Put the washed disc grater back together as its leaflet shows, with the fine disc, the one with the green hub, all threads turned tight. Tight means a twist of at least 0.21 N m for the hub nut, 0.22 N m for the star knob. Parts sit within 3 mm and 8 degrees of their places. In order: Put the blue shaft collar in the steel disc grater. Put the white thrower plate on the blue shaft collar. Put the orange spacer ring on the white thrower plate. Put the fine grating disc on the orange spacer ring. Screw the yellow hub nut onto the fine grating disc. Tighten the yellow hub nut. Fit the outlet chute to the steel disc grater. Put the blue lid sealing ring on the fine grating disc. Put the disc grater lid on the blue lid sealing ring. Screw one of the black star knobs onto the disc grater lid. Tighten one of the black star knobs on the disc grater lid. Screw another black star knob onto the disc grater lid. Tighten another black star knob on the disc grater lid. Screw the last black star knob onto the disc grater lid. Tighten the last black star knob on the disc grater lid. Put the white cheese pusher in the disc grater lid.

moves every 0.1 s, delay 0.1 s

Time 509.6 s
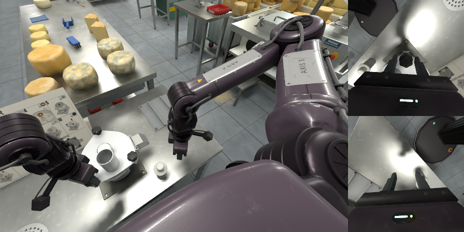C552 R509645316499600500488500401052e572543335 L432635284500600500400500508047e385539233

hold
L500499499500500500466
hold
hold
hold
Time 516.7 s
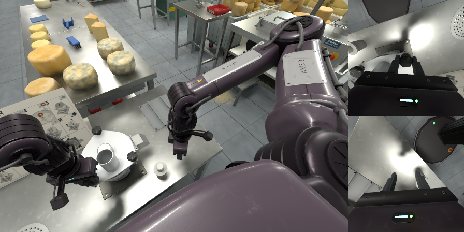C552 R509645316499600500488500401052e572543335 L432635284500600500402500478033e386539234

L500500499500523500500e502494502
L500500499500547500500
L500500499500555500500
L500500499500556500500e504491504
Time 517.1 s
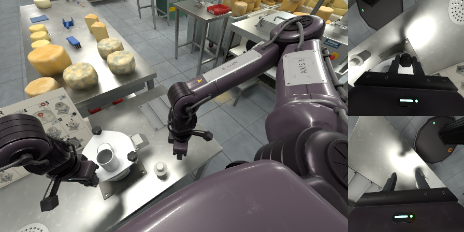C552 R509645316499600500488500401052e572543335 L432635284500600500403500523033e386536234

L500500499500556500500
L500500499500556500500e504489503
L500500499500556500500
L500500498500556500500
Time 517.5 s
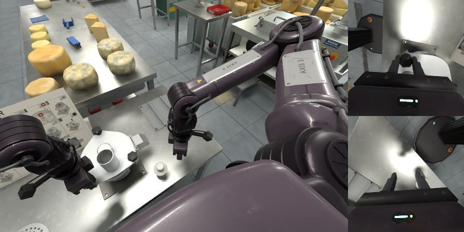C552 R509646316499600500488500401052e572543335 L432635284500600500452500588033e388532235

L500500498500556500500e505489503
L500500498500556500500
L500500498500556500500
L500500498500556500500e507488504
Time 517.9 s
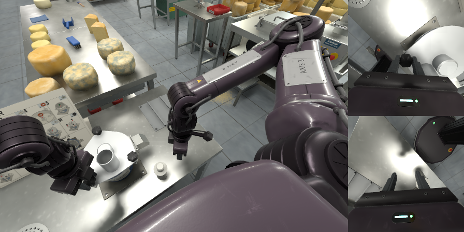C552 R509646316499600500488500401052e572543335 L432635284500600500534500594033e390527236

L500500498500556500500
L500500498500555500500
L500500498500556500500e500501501
L500500498500556500500
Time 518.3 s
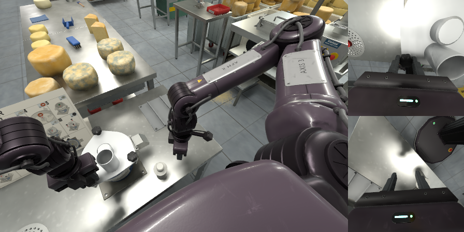C552 R508646316499600500488500401052e572543335 L432635284500600500593500537033e392524237

L500500498500556500500e501499501
L500500498500556500500e500501501
L500500498500555500500
L500500498500556500500e500502501
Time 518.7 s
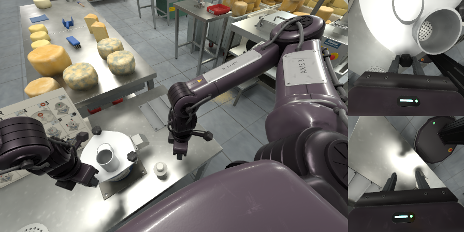C552 R509646316499600500488500401052e572543335 L432635284500600500589500455033e392523237

L500500498500556500500
L500500498500556500500e499502501
L500500498500556500500e499503501
L500500498500556500500
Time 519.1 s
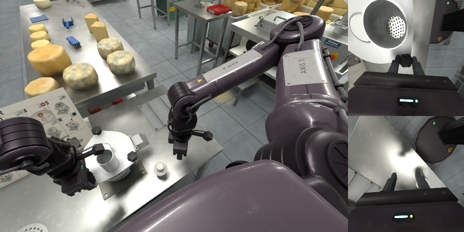C552 R509646316499600500488500401052e572543335 L432636284500600500525500403033e392524237

L500500498500556500500
L500500498500552500514
L500500498500533500500
hold
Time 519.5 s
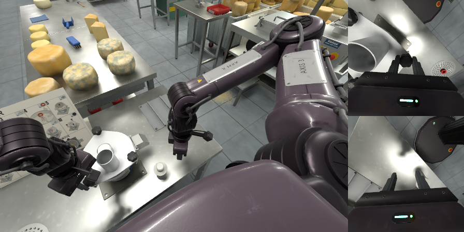C552 R509646316499600500488500401052e572543335 L432635284500600500450500413033e394520238

hold
hold
hold
L500499500
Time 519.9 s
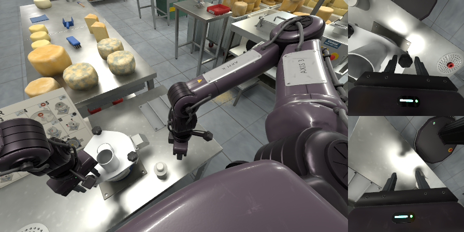C552 R509646316499600500488500401052e572543335 L432636284500600500447500415047e394520238

hold
hold
hold
L500499499500477500500
L500499499500453500500
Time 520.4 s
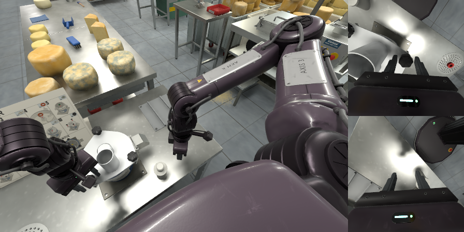C552 R509646316499600500488500401052e572543335 L432635284500600500459500409047e394521238

L500500499500445500500e494511499
L500500499500445500500
L500500498500444500500
L500500498501444500500
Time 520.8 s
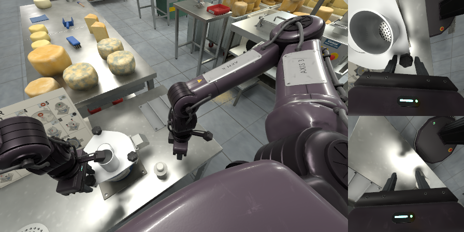C552 R509646316499600500488500401052e572543335 L432636284500600500541500409047e391526236

L500499499501444500500e496510499
L500499499500444500500
L500500499500444500500
L500500499500444500500
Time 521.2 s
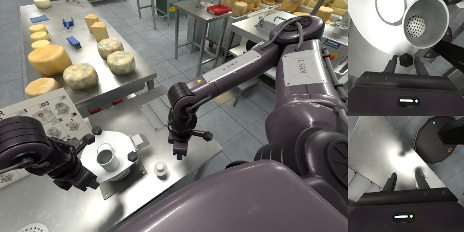C552 R509646316499600500488500401052e572543335 L432636284500600500595500470047e388531235

L500499499500445500500e498508500
L500499499500445500500
L501500499500444500500
L500500499500444500500
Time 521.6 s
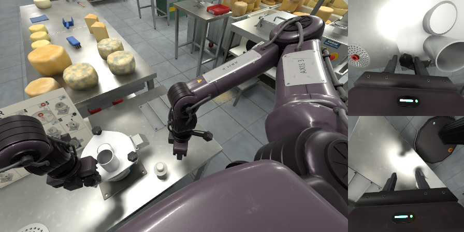C552 R509646316499600500488500401052e572543335 L432636284500600500586500551047e387536234

L500500499500444500500e498509500
L500499499500444500500
L501499498500444500500e499506500
L500500498500445500500e502497502
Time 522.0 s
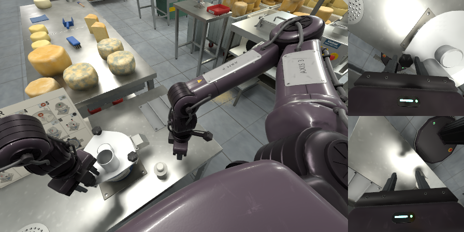C552 R509646316499600500488500401052e572543335 L432636284500600500518500598047e386539234

L500500499500445500500
L500499499500444500500e500505501
L500499499500444500500e501497501
L500499499500444500500e502496502
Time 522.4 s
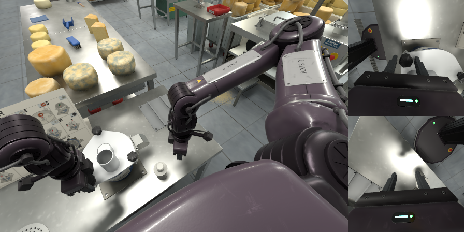C552 R509646316499600500488500401052e572543335 L432636284500600500439500579047e386538234

L501499498500444500500
L501500499500444500500e499505501
Re500503500 L500500499500445500500e502496503
L500500499500448500460
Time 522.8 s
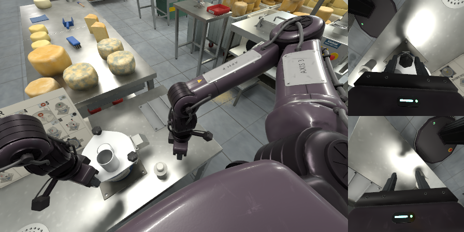C552 R509646316499600500488500401052e572544335 L432636284500600500400500507047e386538234

L500499498500467500460
L500499498500489500460
hold
L500500499500500500460
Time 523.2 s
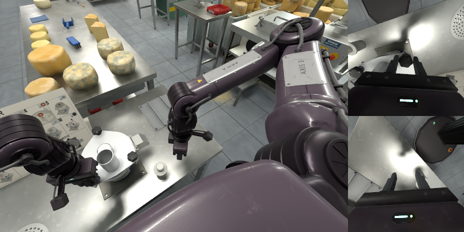C552 R509646316499600500488500401052e572544335 L432635284500600500402500478034e385539234

hold
hold
hold
L500500499500524500500e502493502
L500500499500547500500
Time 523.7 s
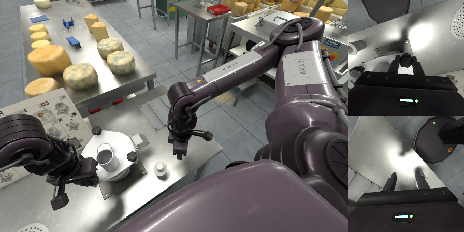C552 R508646316499600500488500401052e572544335 L432635284500600500400500492033e386538234

L500500499500555500500
L500500499500556500500e504489503
L500500499500556500500
L500500499500556500500
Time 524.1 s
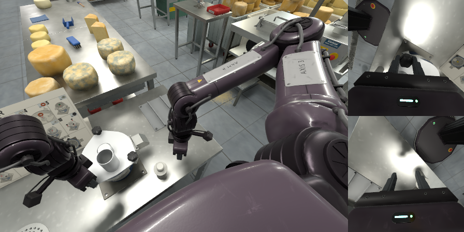C552 R508645316499600500488500401052e572544335 L432635284500600500427500569033e387534235

L500500499500556500500e504491503
L500500499500556500500
L500500499500556500500
L500500499500556500500e506489504
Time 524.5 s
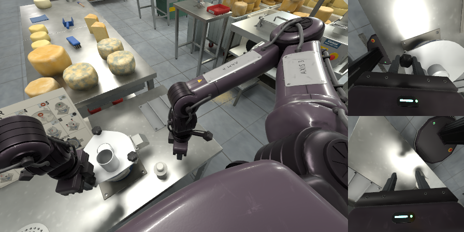C552 R508645316499600500488500401052e572544335 L432635284500600500503500600033e389530236

L500500498500555500500
L500500498500555500500
L500500498500556500500e507489504
L500500498500556500500
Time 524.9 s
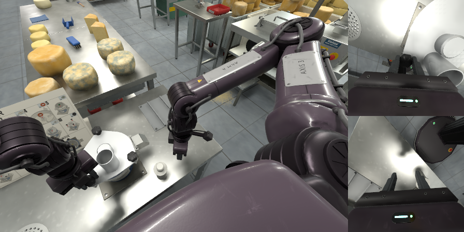C552 R509646316499600500488500401052e572544335 L432636284500600500577500564033e391525237

L500500498500556500500e502499502
L500500498500556500500
L500500498500556500500e499503501
L500500498500556500500
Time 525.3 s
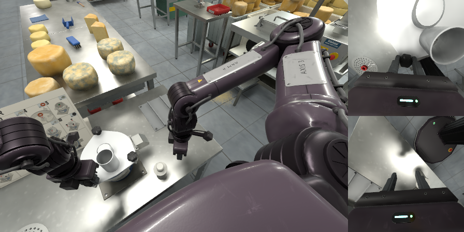C552 R509645316499600500488500401052e572544335 L432636284500600500599500485033e392524237

L500500498500556500500e501499502
L500500498500556500500e499504501
L499500498500556500500
L499500498500556500500e500501501
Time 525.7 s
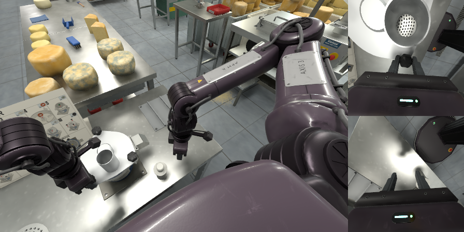C552 R509646316499600500488500401052e572544335 L432636284500600500554500416033e392523237

L499500498500556500500e500502501
L499500498500556500500
L499500498500556500500
L499500498500552500514
